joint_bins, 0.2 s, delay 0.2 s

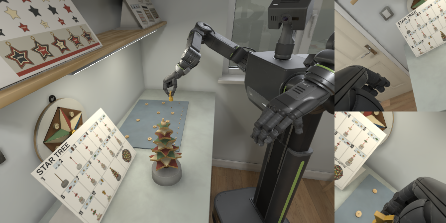R joints 126 40 -117 119 -105 75 -78, 505 -138 298, 2 8 -100, 94 -35 -1, 3, tips 13 30 104, 19 46 106, 4 46 105, -8 35 47, -18 35 43. L joints 43 120 -16 112 115 -71 12, 363 438 445, 0 0 -100, -100 0 0, 81, tips 13 10 103, 18 -89 104, 3 -90 105, -11 -90 102, -24 -88 86. Torso joints 794. Base. Camera 635 746 704, -11 -86 -49, -99 15 -5

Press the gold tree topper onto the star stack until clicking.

135 97 126 99 150 123 123 0 128 128 128 128 128 128 128 128 128 128 128 128 128 128 128 128 128 128 128 128 128 128 255 128 128 128 128 128 128 128 128 128 128 128 128 128 128 128 129 128 128 128
